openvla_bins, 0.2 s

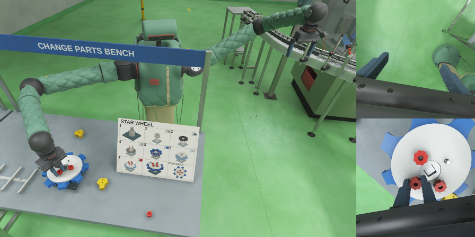R -570 253 985, -3 75 66, 53 -54 65, 23. L 656 -350 1121, -3 75 66, -99 7 -12, 110. Base. Camera 970, 3 -75 -66

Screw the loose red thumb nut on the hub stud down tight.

128 129 129 129 116 116 88 128 128 128 128 128 128 255 128 128 128
